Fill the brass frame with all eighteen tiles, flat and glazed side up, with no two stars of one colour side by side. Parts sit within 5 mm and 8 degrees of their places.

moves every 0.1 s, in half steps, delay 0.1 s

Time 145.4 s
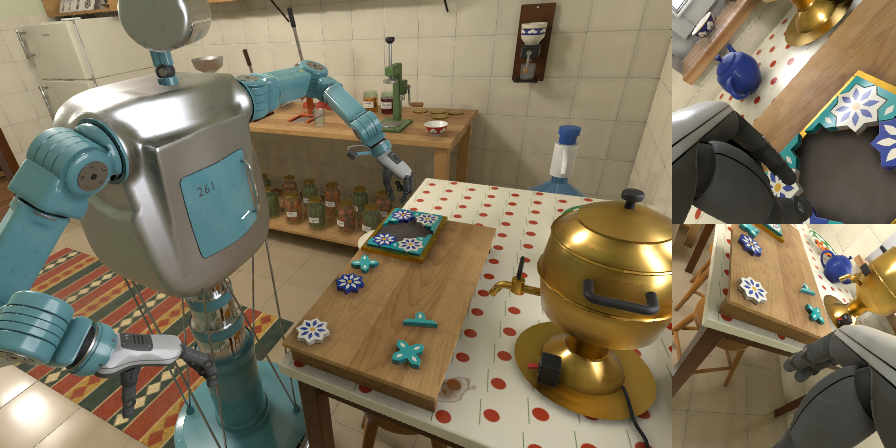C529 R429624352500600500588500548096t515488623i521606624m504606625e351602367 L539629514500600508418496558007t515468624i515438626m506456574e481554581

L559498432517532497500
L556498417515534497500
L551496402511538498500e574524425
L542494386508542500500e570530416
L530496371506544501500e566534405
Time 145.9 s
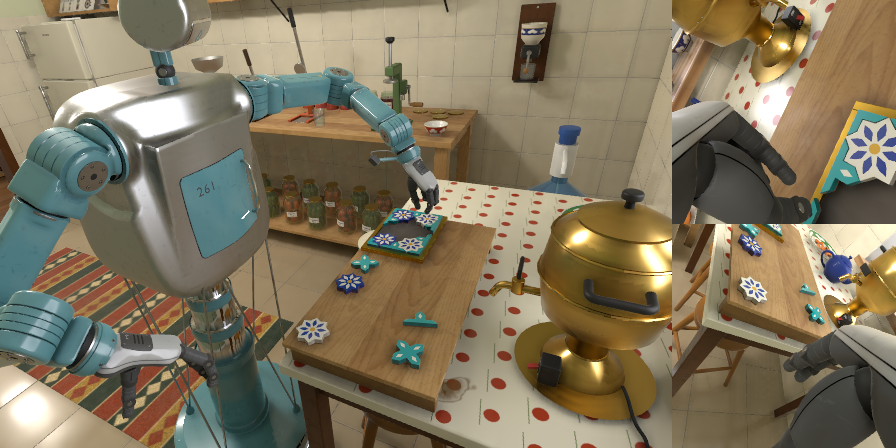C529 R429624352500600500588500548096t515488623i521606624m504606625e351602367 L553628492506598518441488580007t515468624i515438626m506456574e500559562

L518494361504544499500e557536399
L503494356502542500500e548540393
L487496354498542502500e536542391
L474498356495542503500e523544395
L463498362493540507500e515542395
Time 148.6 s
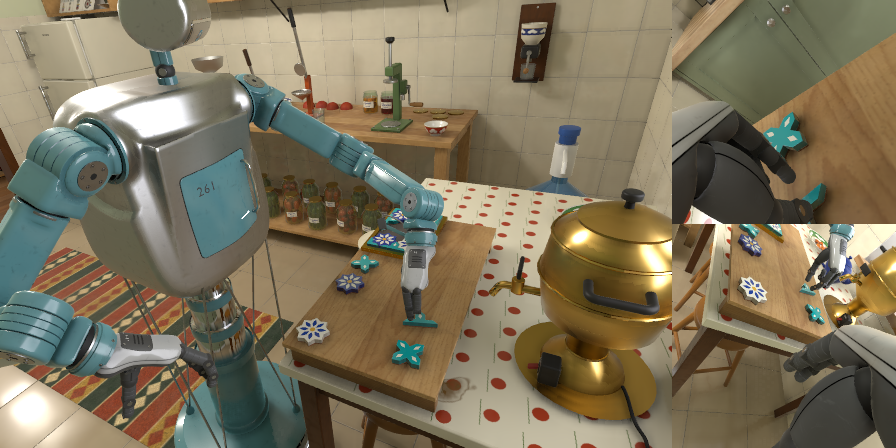C529 R429624352500600500588500548096t515488623i521606624m504606625e351602367 L530645414499600500519500598010t515471624i515436626m506456575e504589499

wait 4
L500498498
hold
hold
hold
L500512500
L500524500
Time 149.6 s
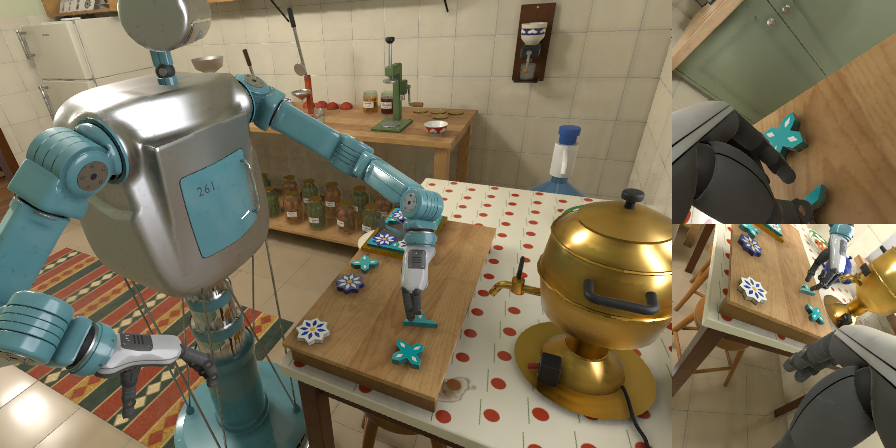C529 R429624352500600500588500548096t515488623i521606624m504606625e351602367 L530645414500600500519500598010t515471624i515436626m506456575e504589499

L500528502
L500524500
L500518500
L500510500t500497500i500503500
Lt500495500i500505500
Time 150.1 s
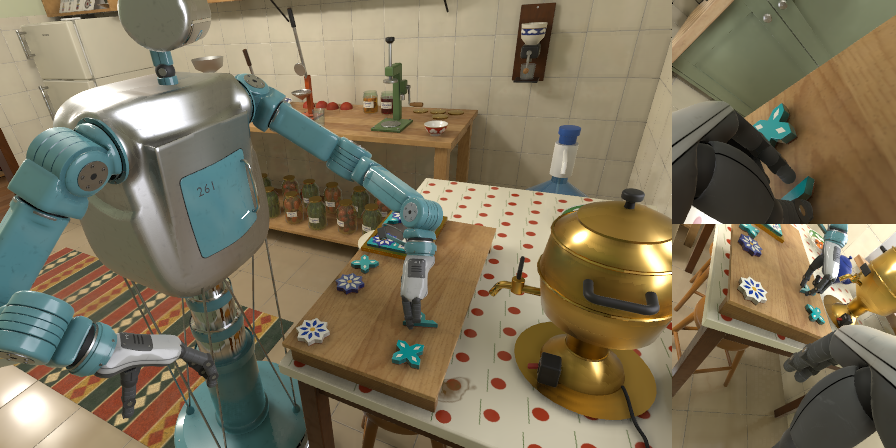C529 R429624352500600500588500548096t515488623i521606624m504606625e351602367 L530651414500600500519500598010t515471624i515436626m506456575e502591497

Lt500495500i500505500
Lt500495500i501506500
Lt500496500i501506500
Lt500495500i501506500
Lt500497499i500504499m500500499
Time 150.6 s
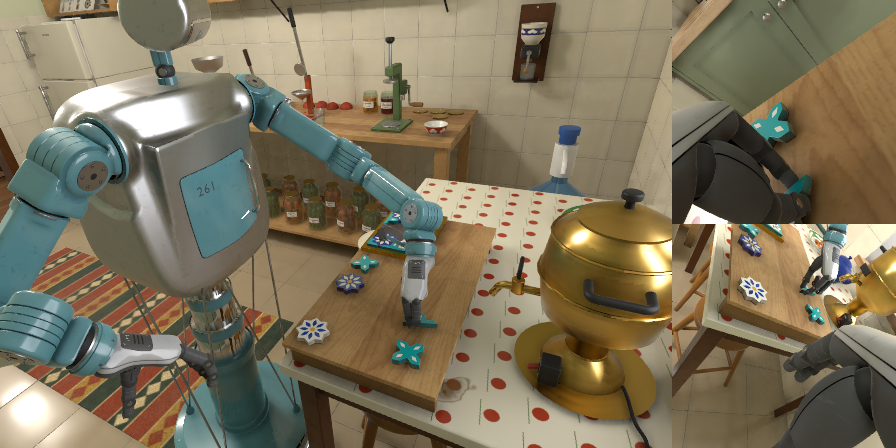C529 R429624352500600500588500548096t515488623i521606624m504606625e351602367 L530651414500600500519500598001t515465625i516443626m506456575e502591497

Lt501493497i501507496m500500497
Lt501492497i501508496
L500492500t501490497i502509497m500500497
L500480502500502500500m500500497
L500472512500510500500m500500497
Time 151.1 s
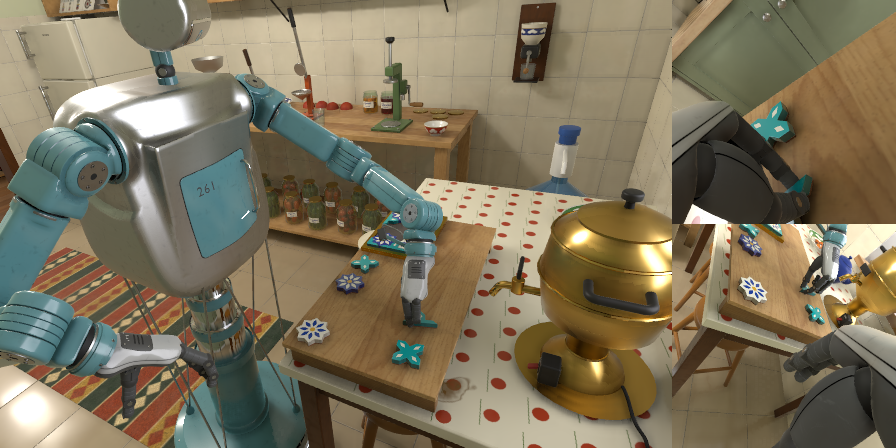C529 R429624352500600500588500548096t515488623i521606624m504606625e351602367 L530650414500600500519500598000t515464624i516444626m506456571e503590498

L498472528500520500500m500500497
L497470553500532500500
L495468573500542502500i501510497m500500497
L493468595502552502500
L490474608502560502500m500500497
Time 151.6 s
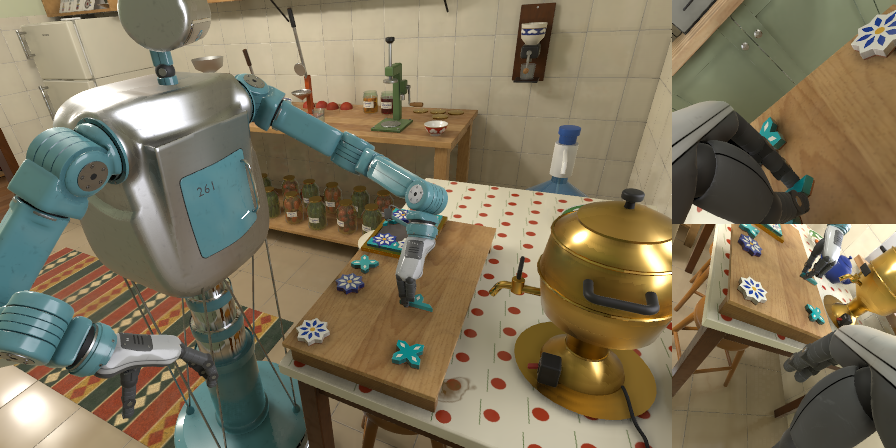C529 R429624352500600500588500548096t515488623i521606624m504606625e351602367 L529642426499600500544501590000t515464624i517444626m506456567e506588508

L491480615502564502500e513480558
L491486616502564502500i501509497m500500497
L492488619502564500500
L490494618502564500500
L490498618502564502500
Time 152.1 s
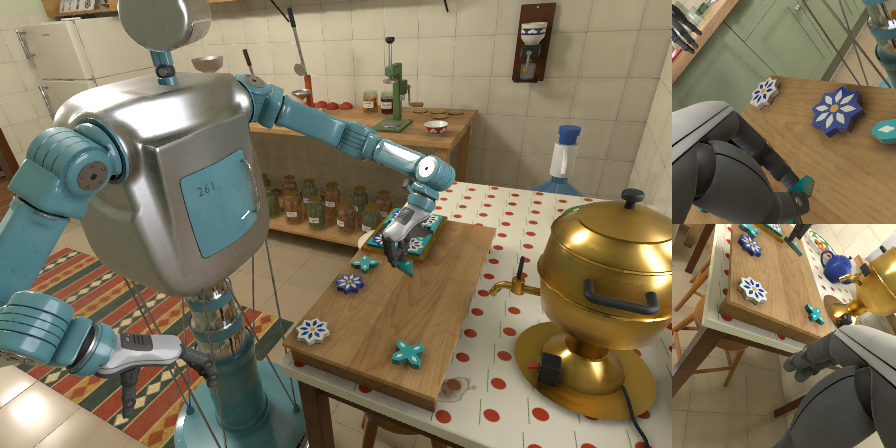C529 R429624352500600500588500548096t515488623i521606624m504606625e351602367 L527638456500600501585500553000t515464624i516444626m506456563e508584523

L490500618502564502500
L490502618502564500500
L490504620504564501500e495480556
L492510621504564501500e498466559
L493512617502564500500e498456559
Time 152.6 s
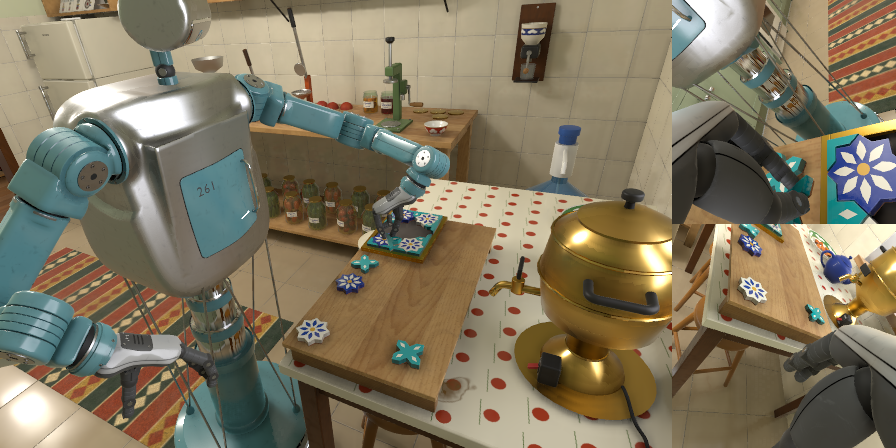C529 R429624352500600500588500548096t515488623i521606624m504606625e351602367 L524638487500600502600500498000t515464624i516444626m506456563e507579538

L491514604502556500500e493466554
L493516586502548500500
L494516562502536500500
L496514540502524500500
L498508520
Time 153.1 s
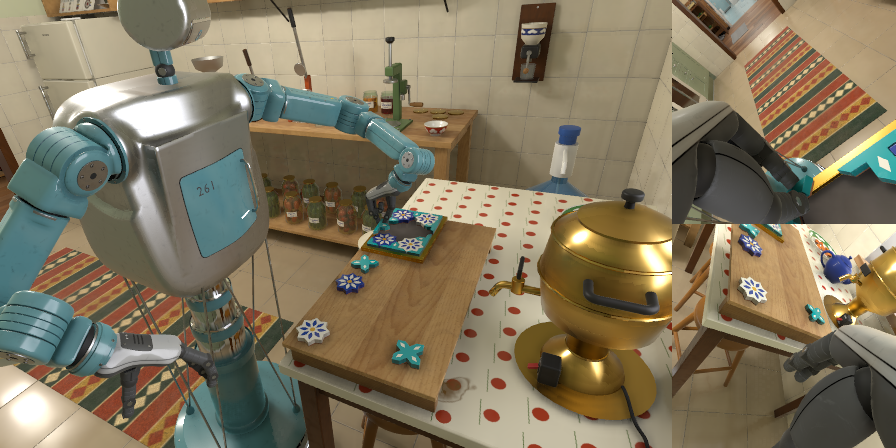C529 R429624352500600500588500548096t515488623i521606624m504606625e351602367 L523642510501600502590500456000t515464624i516444626m506456563e505574549

L500502508
L500500502500500500500
hold
hold
hold
L500502498500494500500
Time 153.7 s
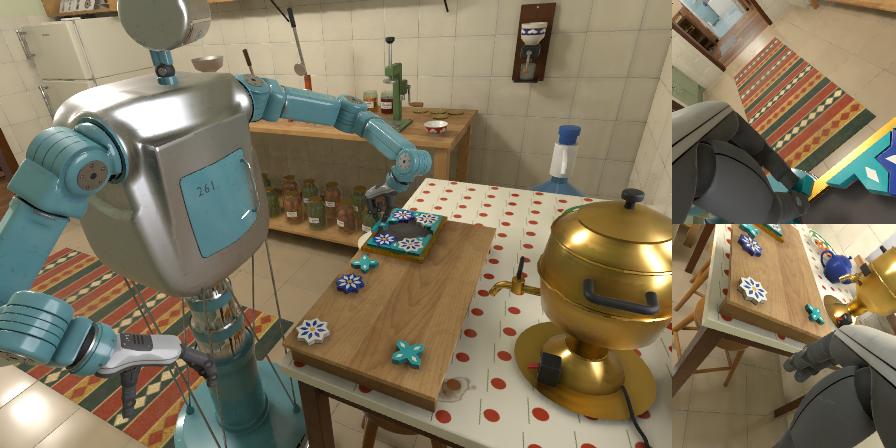C529 R429624352500600500588500548096t515488623i521606624m504606625e351602367 L523643511501600503589500454000t515464624i516444626m506456563e505574549

L500506498502490500500
L500512500
L500514500t502491498m500499500
L500510498
L503506496
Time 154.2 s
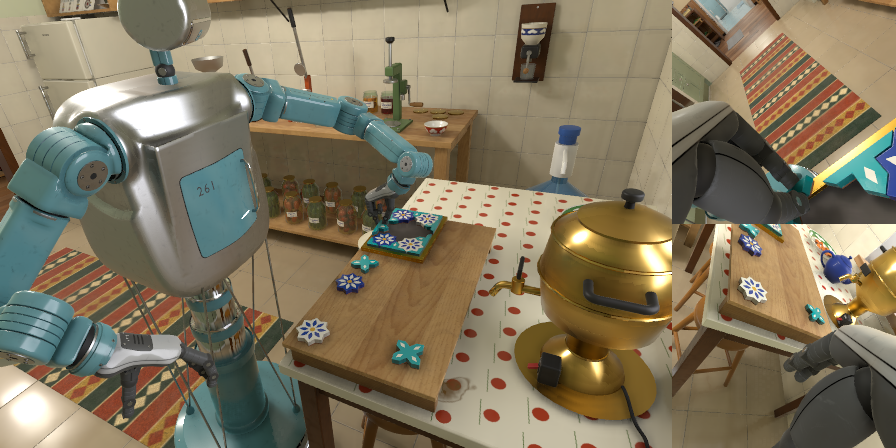C529 R429624352500600500588500548096t515488623i521606624m504606625e351602367 L523645511501600504591501458000t515464625i516444626m506455563e505575548

L503504496
L500506498
L500508498
L500510500
L498508500
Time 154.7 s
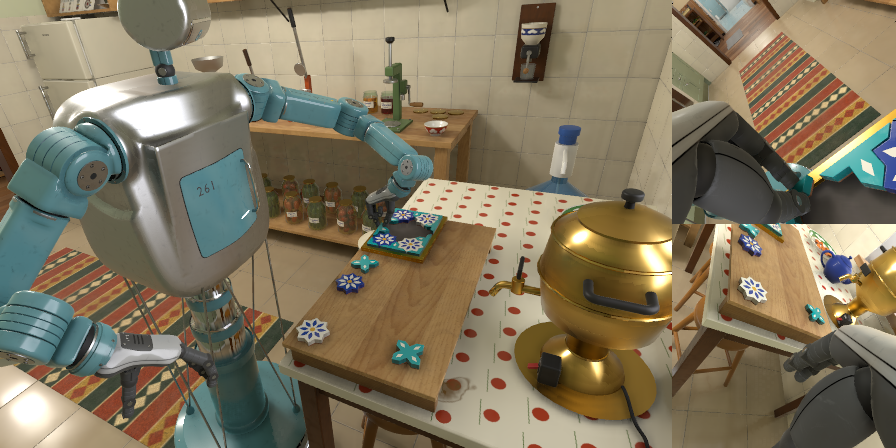C529 R429624352500600500588500548096t515488623i521606624m504606625e351602367 L523647511501600503591501458000t515464625i516444626m506455563e505576547

L498504500
L498502498
hold
hold
hold
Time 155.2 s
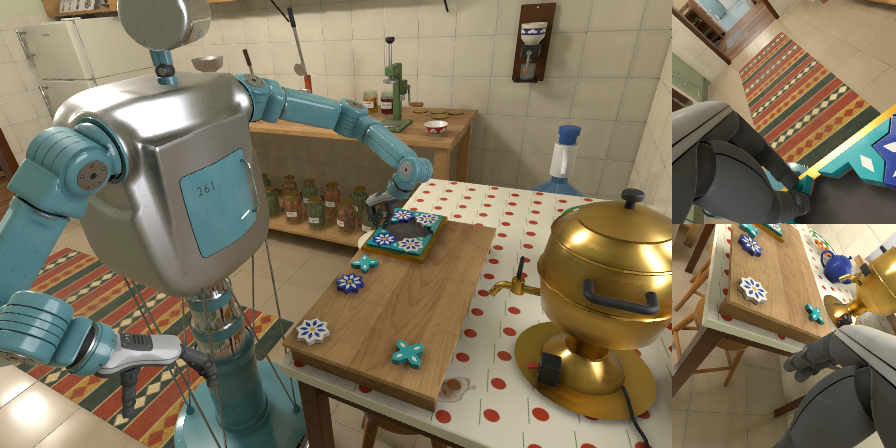C529 R429624352500600500588500548096t515488623i521606624m504606625e351602367 L523648510501600504591501458000t515464625i516444626m506455563e505577547

Lt501495499i501505499
Lt501500500i500501500
Lt500501500i500499500
Lt500502500i500499500
Lt500502500i500498500
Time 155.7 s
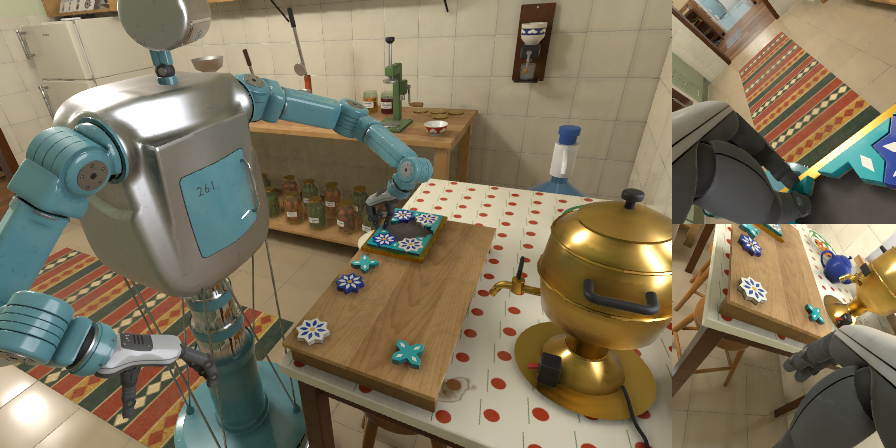C529 R429624352500600500588500548096t515488623i521606624m504606625e351602367 L523648510501600504591501458003t515466625i516442626m506455563e505577547

Lt500502500i499497500
Lt500503499i499495499m500502503
Lt500501499m500501503
Li500498499m500501507
Lm500500505
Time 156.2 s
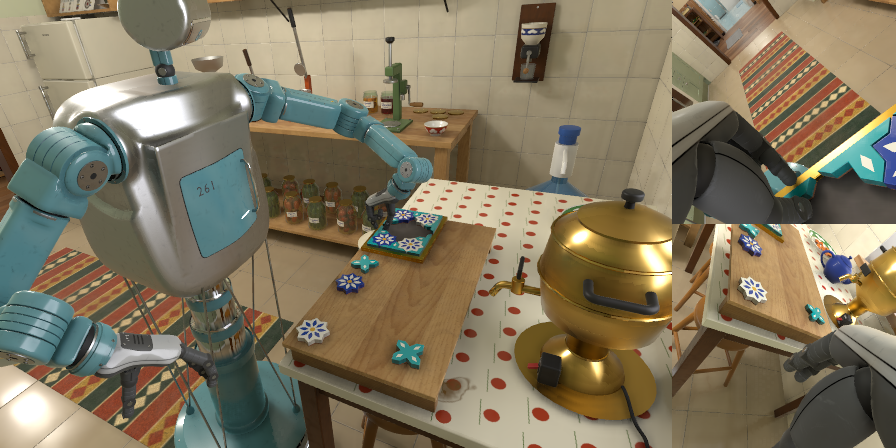C529 R429624352500600500588500548096t515488623i521606624m504606625e351602367 L523648510501600504591501458007t515469624i515438625m506456567e505577547

L500490500
L500474500m500500502
L495468493498492500500t500506500i500494500m500500502
L490474480498480500500t500512500i500488500m500500502
L482482460500466502500t500516500i500484500m500500502
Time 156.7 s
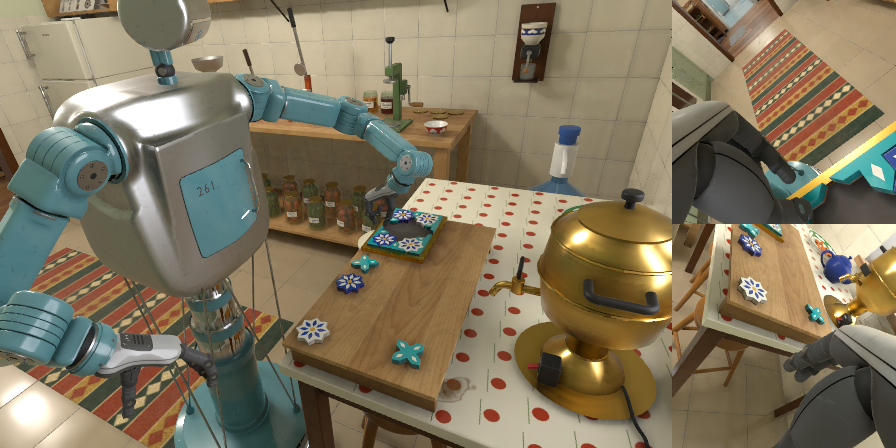C529 R429624352500600500588500548096t515488623i521606624m504606625e351602367 L522642509501600503593500464014t515474624i516432625m506456572e505575549

L475484444500452502500t500518500i499482500m500500502
L469486432500444500500t500513500m500500502
L464490427498438500500e497504504
L462494425498436500500i500498500e497504505
L463496423498436500500e494506507
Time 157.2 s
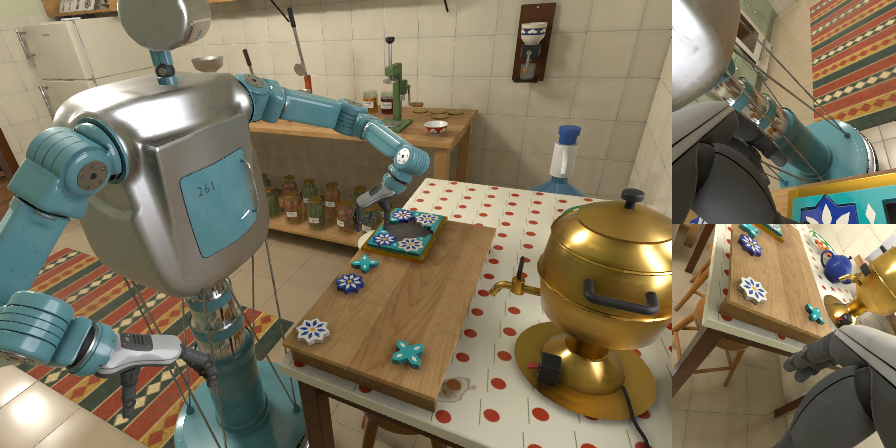C529 R429624352500600500588500548096t515488623i521606624m504606625e351602367 L513639491500600503599500513041t515491624i515415625m506456574e504576548

L463498423498436502500e493508507
L463500423498436502500
L463502423498436500500
L463506423498436498500
L463510423496434497500
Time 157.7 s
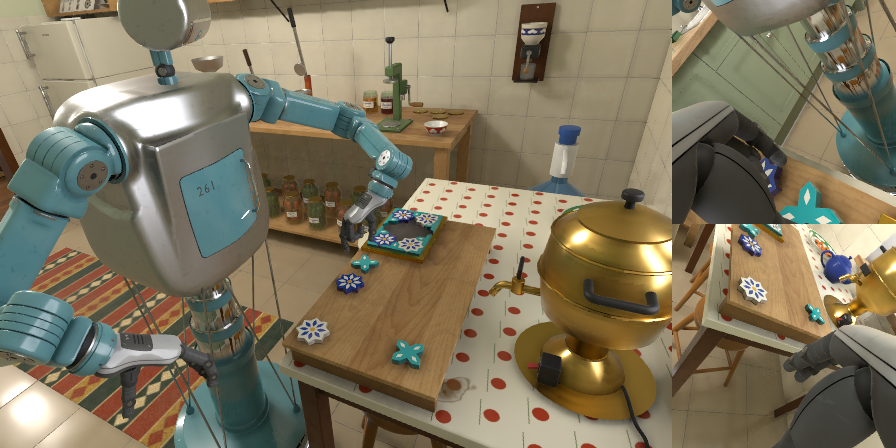C529 R429624352500600500588500548096t515488623i521606624m504606625e351602367 L504639471499600502576500565042t515492624i515415625m506456574e503579549

L463514423498434498500
L465516430498440500500
L470518439498448500500
L477518452496458497500
L484518466498468500500
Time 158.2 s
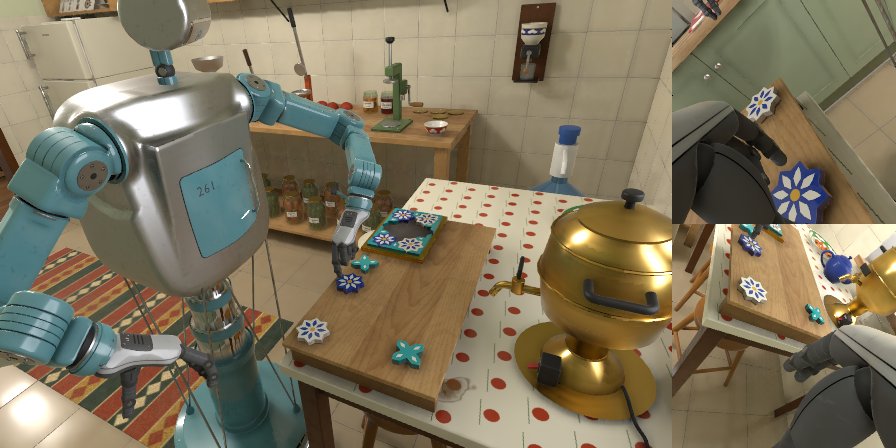C529 R429624352500600500588500548096t515488623i521606624m504606625e351602367 L495644454500600501535500594042t515492624i515415625m506456574e501585546

L489512482498482500500
L495506493
hold
L502502500500500500500
hold
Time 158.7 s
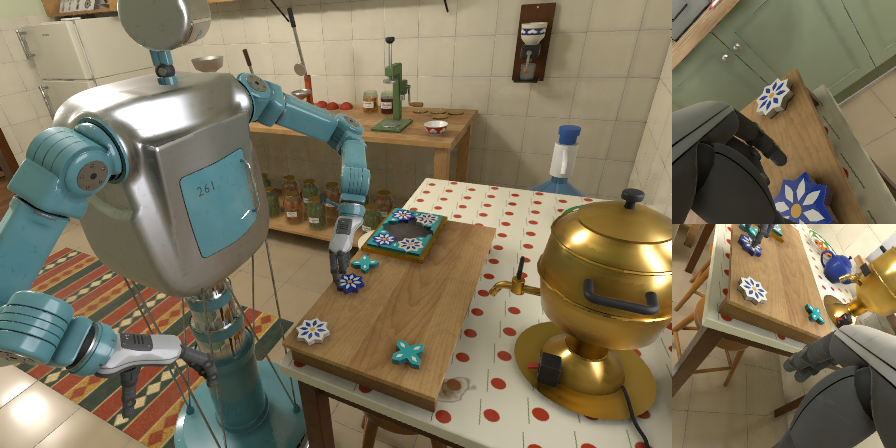C529 R429624352500600500588500548096t515488623i521606624m504606625e351602367 L494645452500600500527500596042t515492624i515415625m506456574e500587545

L500502500
L500510500
L500522502
L500526502
L500524500
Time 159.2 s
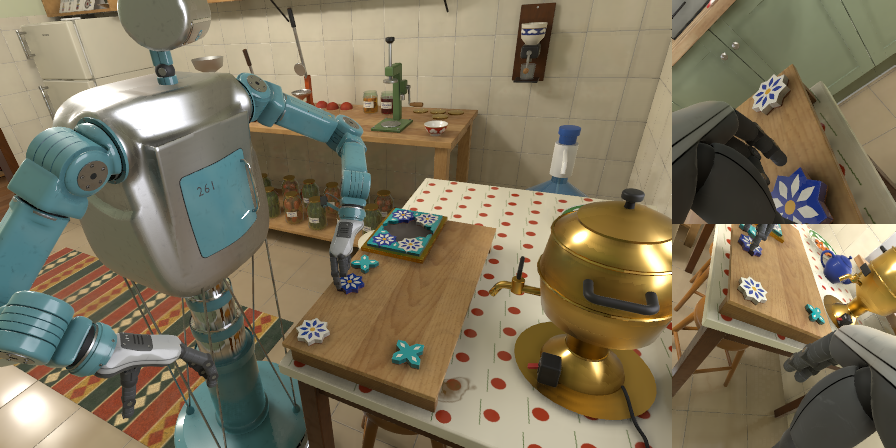C529 R429624352500600500588500548096t515488623i521606624m504606625e351602367 L494649452499600500527500596042t515492624i515415625m506456574e500589545

L500518498
L500510500t500496500i500503500
Lt500494500i500505500
L502502500500498500500i500505500
Lt500496500i500505500
